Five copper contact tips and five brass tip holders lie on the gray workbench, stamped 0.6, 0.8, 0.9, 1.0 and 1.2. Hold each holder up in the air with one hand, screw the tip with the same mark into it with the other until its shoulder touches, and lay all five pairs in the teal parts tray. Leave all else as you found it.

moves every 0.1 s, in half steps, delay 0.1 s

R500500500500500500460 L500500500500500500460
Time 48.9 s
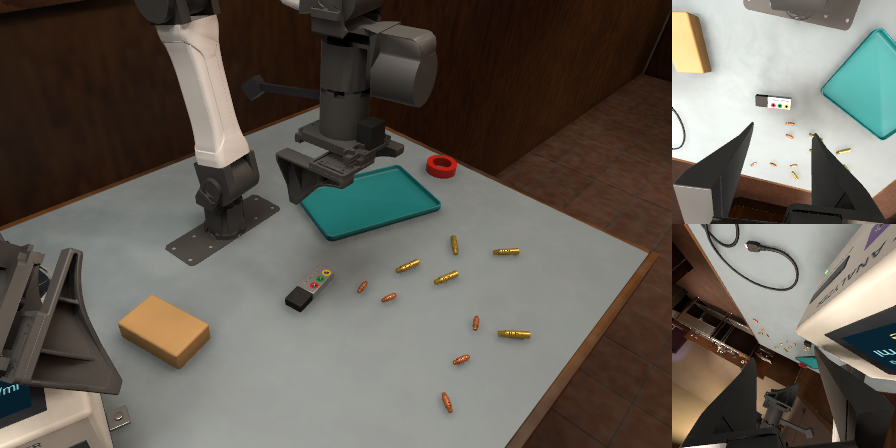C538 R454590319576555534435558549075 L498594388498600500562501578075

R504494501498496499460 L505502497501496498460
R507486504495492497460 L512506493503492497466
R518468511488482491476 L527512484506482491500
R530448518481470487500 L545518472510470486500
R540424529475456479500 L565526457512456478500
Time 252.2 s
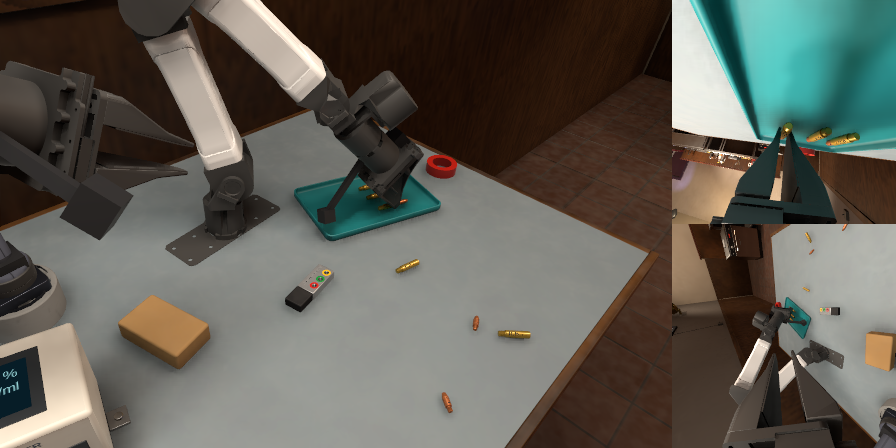C538 R472544340558541570484590460020 L533630429556576534451497587009

L488506499
hold
hold
L489504501
L491496502
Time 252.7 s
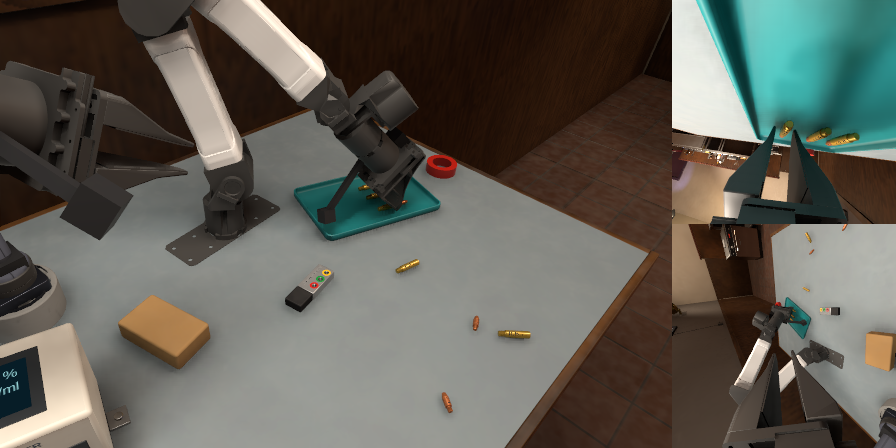C538 R472544340558541570484590460020 L533630429556576534450497587022

L494482500499500504500
L501458498
L512434493499498498508
L524426481492492498500
L534430459485486502500
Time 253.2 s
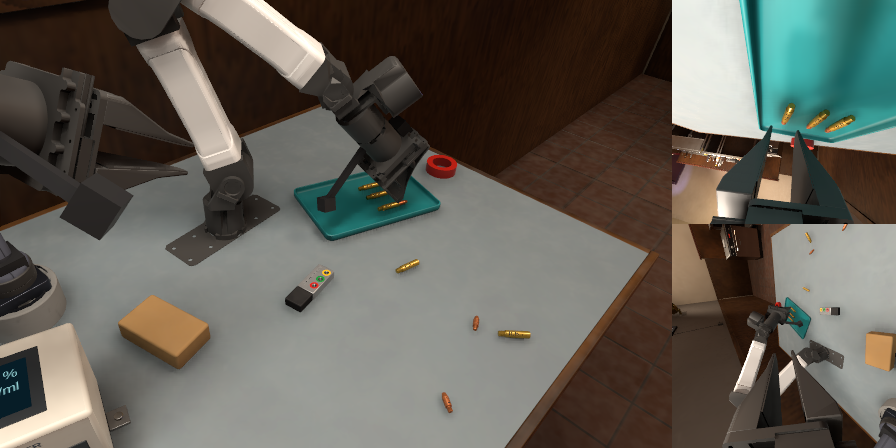C538 R472544340558541570484590460020 L533624428554577534450497586030

L547444425475476508500
L558460397469466515500
L562474376471458517500
L561484363474454520500
L553492355483452518500
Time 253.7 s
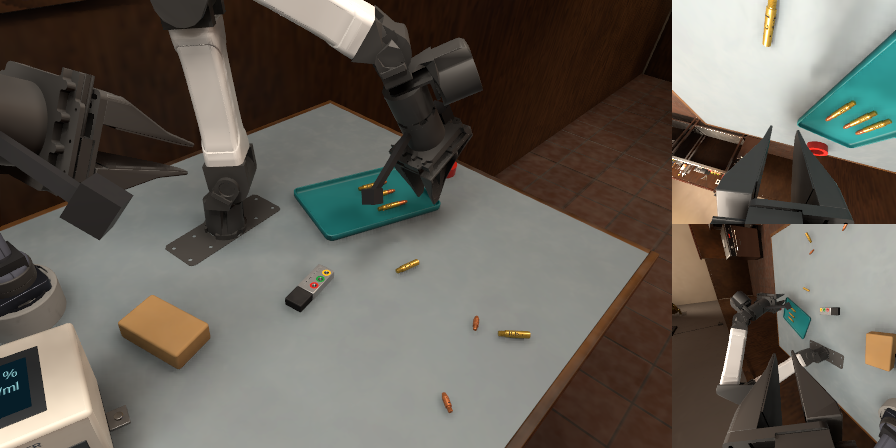C538 R472544340558541570484590460020 L544613409541587528432508573030

L544502350489450518500
L530512349498450516500
L521520350503450513500
L511530364508456508500
L505540388511464507500
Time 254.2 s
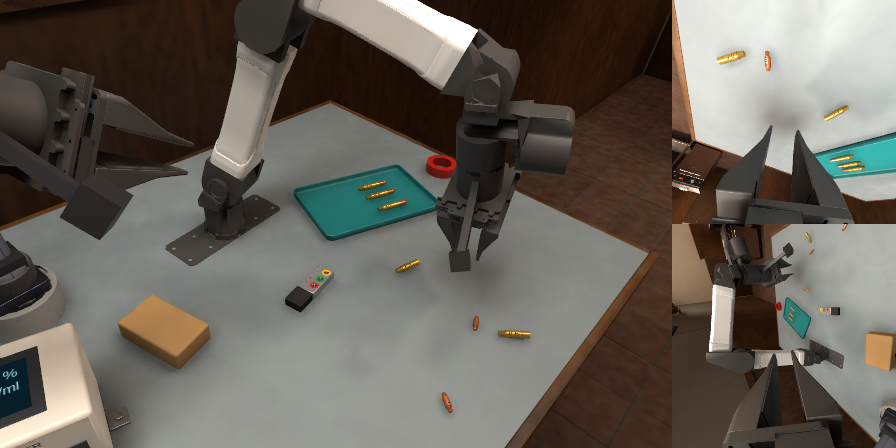C538 R472544340558541570484590460020 L553614377519592533410503543030

L506550423511476505500
L513556450509486506500
L515550473
L514540487503498503500
L508530494
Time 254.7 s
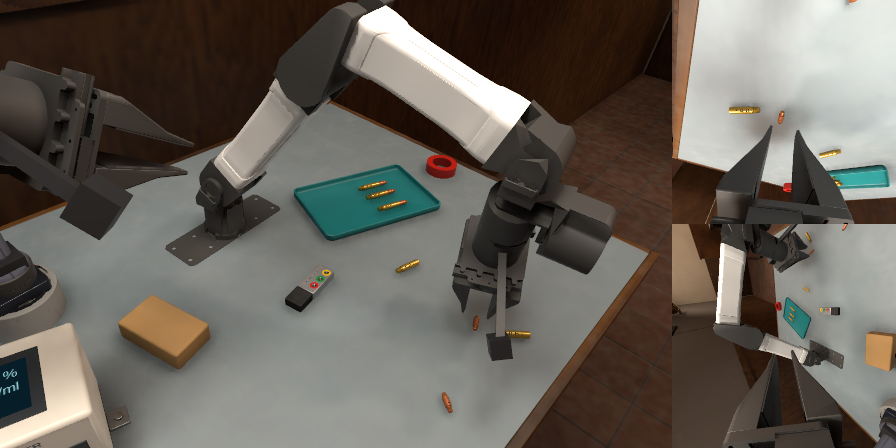C538 R472544340558541570484590460020 L554624364509591541405496530030

L509522496
L507514498
hold
hold
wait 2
L499516502
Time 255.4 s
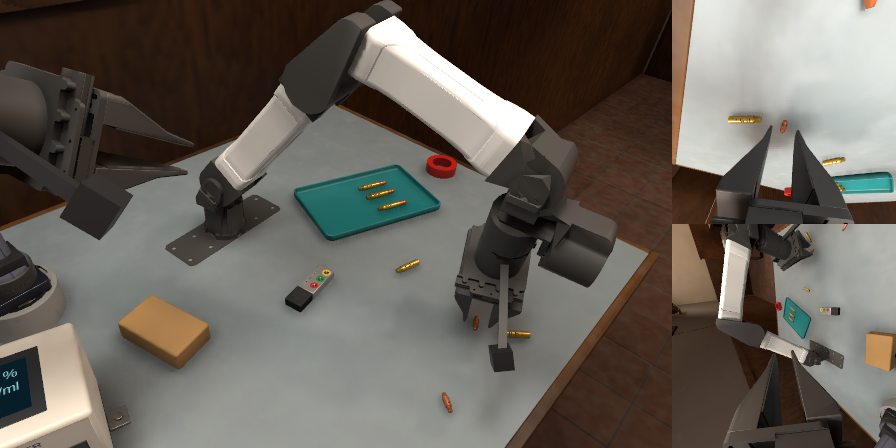C538 R472544340558541570484590460020 L555627363510591541405497530030

L501524502
R499496498 L499526502
L499520502
hold
L498510501
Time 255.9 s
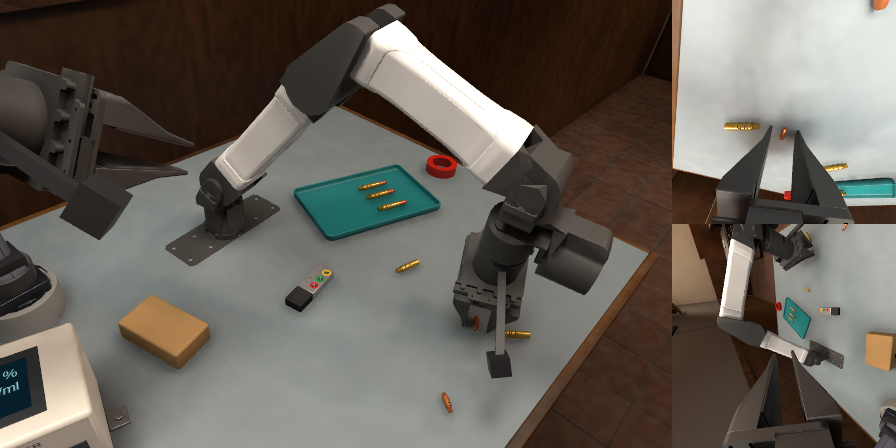C538 R472544340558541570484590460020 L556630363510591541405497530030

hold
hold
L499508504
hold
hold
L499506502502500501470
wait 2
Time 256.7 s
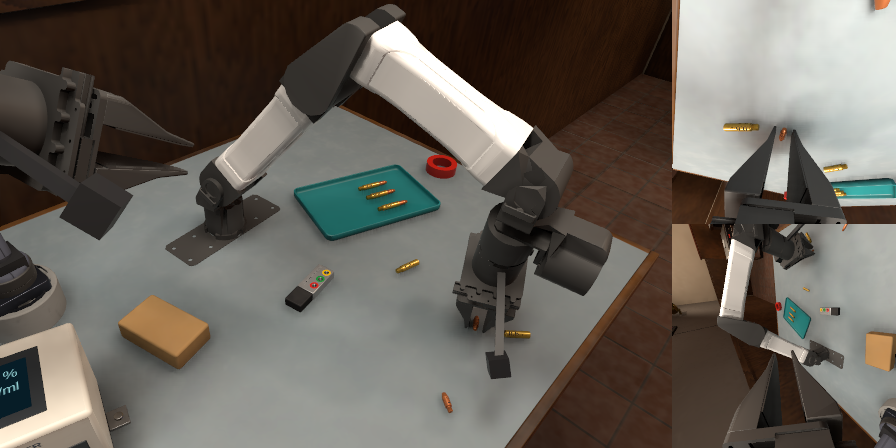C538 R472544340558541570484590460020 L555630363510591541405497530009

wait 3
L499502502
L499490502
L496472501500500500500
L492448500497504497500
L485428494491514496500
L476416481487532494500
